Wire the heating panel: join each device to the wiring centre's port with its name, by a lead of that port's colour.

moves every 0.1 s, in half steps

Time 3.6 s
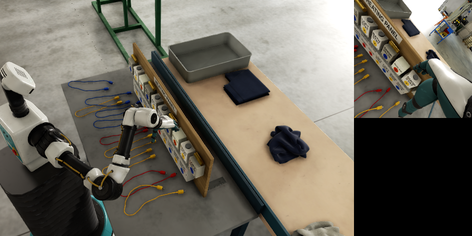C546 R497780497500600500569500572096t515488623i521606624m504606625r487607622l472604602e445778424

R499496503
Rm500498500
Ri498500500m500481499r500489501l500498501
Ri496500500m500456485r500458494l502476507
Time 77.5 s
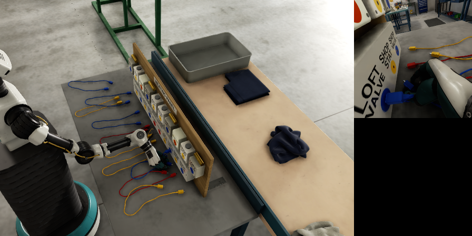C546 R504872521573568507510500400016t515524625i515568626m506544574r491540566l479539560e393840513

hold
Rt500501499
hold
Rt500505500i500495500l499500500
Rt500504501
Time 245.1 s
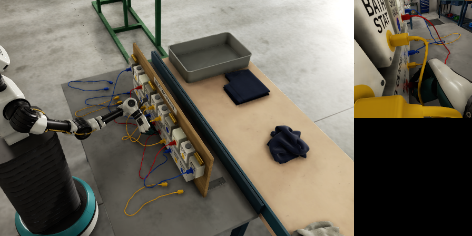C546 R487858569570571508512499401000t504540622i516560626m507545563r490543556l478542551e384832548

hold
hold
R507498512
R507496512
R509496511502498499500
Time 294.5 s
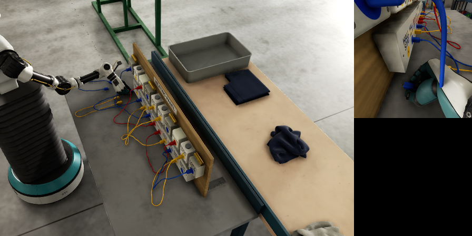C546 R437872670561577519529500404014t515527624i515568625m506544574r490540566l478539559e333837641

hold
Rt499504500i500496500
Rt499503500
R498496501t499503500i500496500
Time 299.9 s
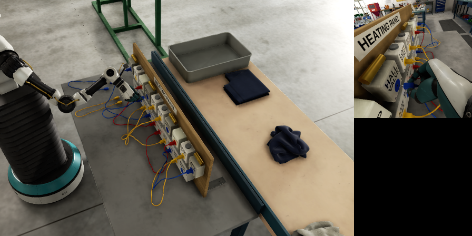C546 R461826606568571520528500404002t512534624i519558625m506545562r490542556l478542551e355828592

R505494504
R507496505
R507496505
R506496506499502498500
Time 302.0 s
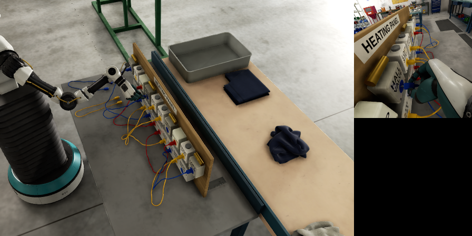C546 R464826607570570517524500403002t511535624i519558625m506545562r490543556l478542551e356828597

hold
hold
hold
hold
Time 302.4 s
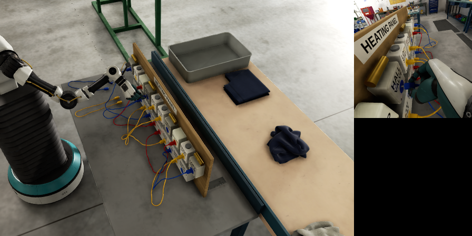C546 R464826607570570515522500402001t510535623i519558625m506545562r490543556l478542551e357827599

hold
R495496498500496500500t510521492i501478490
R488494495500494500500
R491498491500494500500
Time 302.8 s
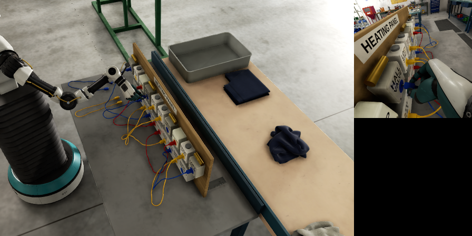C546 R463826607570570517524500403003t515534624i516558625m506545562r490543556l478542551e356828597

R497502495t504523491i504479491
R502500499t500523491
R504498503500502500500
R504496507500504500500
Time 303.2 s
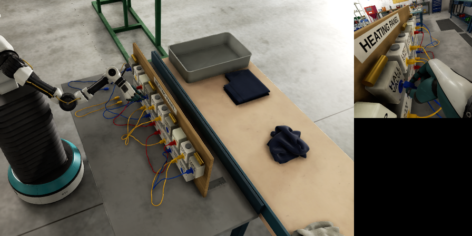C546 R464826607570570518525500403003t516534624i516558625m506545562r490543556l478542551e356828596

R505496509500506500500t500522492i504478491
hold
R504498507499502498500
R503498505
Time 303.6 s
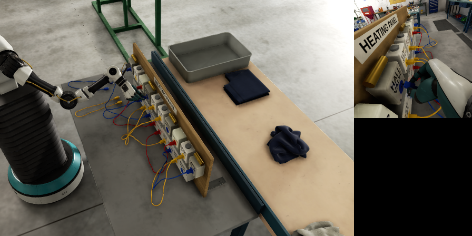C546 R464826607570570515522499402002t514535624i516559625m506545562r490543556l478542551e357827599

hold
Rt501521492i505476490
hold
hold
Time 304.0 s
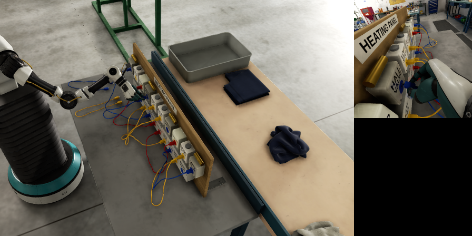C546 R464826607570569515521499402002t512535624i515559625m506545562r490543556l478542551e357827599

R493496499501498502500
R484496495499494503500
R482496492498492505500
R484496493498490505500
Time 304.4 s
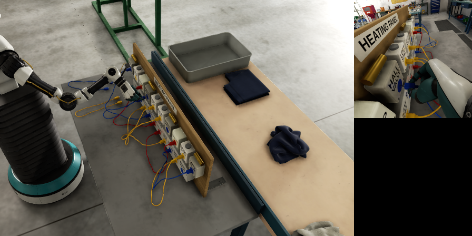C546 R463827607569571517525499403002t511535624i516558625m506545562r490543556l478542551e356828596

R487494493498488505500
R491494496497488506500t503521492i505476489
R492494498498488508500
R494496497499490507500
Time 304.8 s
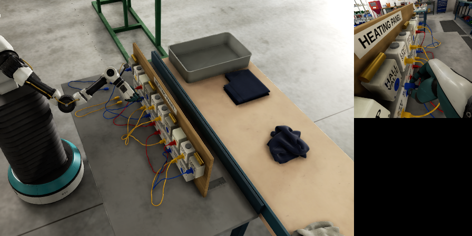C546 R461826606564574521532499405002t510535624i516558625m506545562r490543556l478542551e355827591

R494496497498490505500
R494496497498490505500
hold
hold
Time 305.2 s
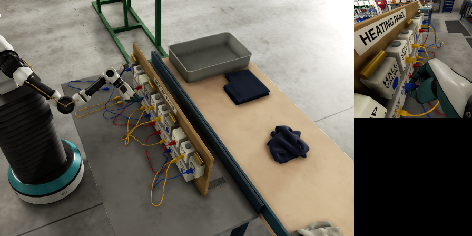C546 R460827605560577524538500407002t509535623i516558625m506545562r490543556l478542551e355826587

hold
R499494503500506500500
R502494504500510500500
R505494504499518498500
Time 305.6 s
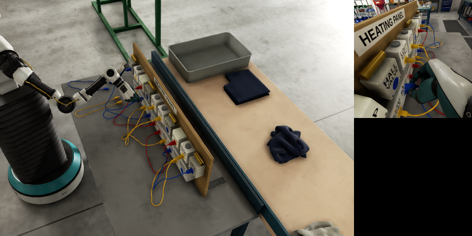C546 R461827605560577522535500406002t509535623i516558625m506545562r490543556l478542551e356826590

R507494505499522498500
R507494505501520497500
R506494503502516499500
R506494503
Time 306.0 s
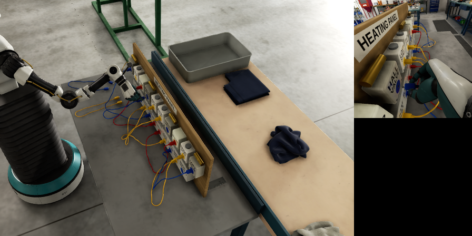C546 R463826606563576514522500403002t509535623i516558625m506545562r490543556l478542551e358825599

R506496506500504500500
R506496506
R506496506
R507496508499504498500
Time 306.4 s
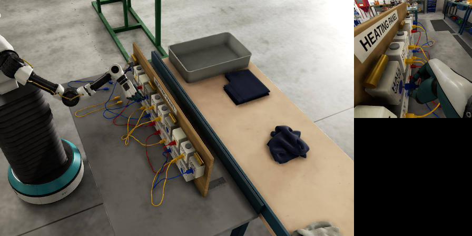C546 R465826607563576513520500402002t509535623i516558625m506545562r490543556l478542551e359824602

R505496509
R502498508500504500500
hold
hold
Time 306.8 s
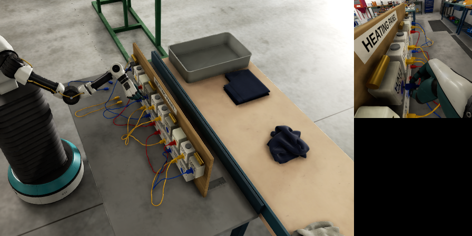C546 R465826607564576511517500402001t507535623i516558625m506545562r490543556l478542551e360823605

hold
R501498506t507520493
R502500508
R503500510
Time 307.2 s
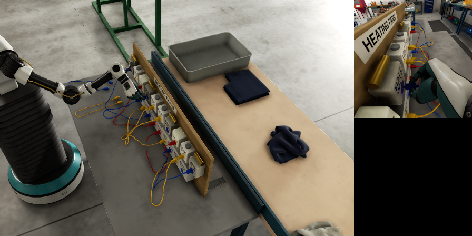C546 R465826607564576511517500402001t507535623i516558625m506545562r490543556l478542551e360823606

hold
hold
Rt508520493i504477490
hold
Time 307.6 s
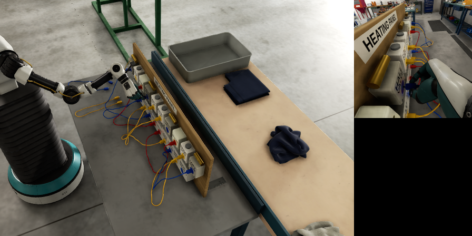C546 R465826608564576511517499401001t507535623i516558625m506545562r490543556l478542551e360823606

R496498502500496500500
R489498492500494500500
R484496488500494500500t510519494
R491496491
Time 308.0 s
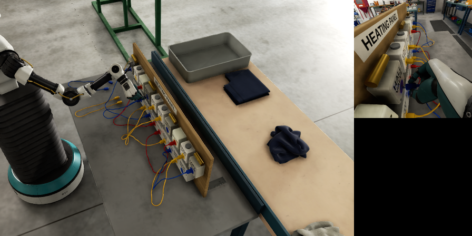C546 R464826607564576513520499402000t506536623i519556625m506545562r490543556l478542551e359825602

R496494497t511520493i500480490
R502494504
R504496507500502500500
R506498511500504500500t511520493i496482491
